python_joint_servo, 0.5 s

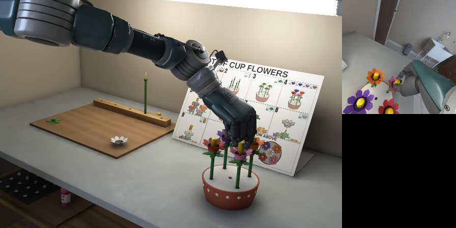R joints 74 116 -97 81 54 -56 100, 161 -818 173, 15 -16 -98, -39 -92 9, 2, tips 15 35 125, 15 60 126, 6 44 66, -10 41 59, -22 41 54. Torso joints 754. Base. Camera -699 -898 543, 90 26 -34, 29 -96 3
arm.servo_j([1.290, 2.029, -1.692, 1.407, 0.946, -0.981, 1.754])
arm.gripper.move(0.002)
arm.move_thumb(0.015, 0.035, 0.125)
arm.move_index(0.015, 0.060, 0.126)
arm.move_middle(0.006, 0.044, 0.066)
arm.move_ring(-0.010, 0.041, 0.059)
arm.move_little(-0.022, 0.041, 0.054)
torso.move(0.754)
base.move(0.000, 0.000, 0.000)

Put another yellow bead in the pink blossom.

arm.servo_j([1.291, 2.020, -1.716, 1.401, 0.940, -0.963, 1.775])
arm.gripper.move(0.000)
arm.move_thumb(0.016, 0.038, 0.124)
arm.move_index(0.016, 0.057, 0.125)
arm.move_little(-0.021, 0.041, 0.054)
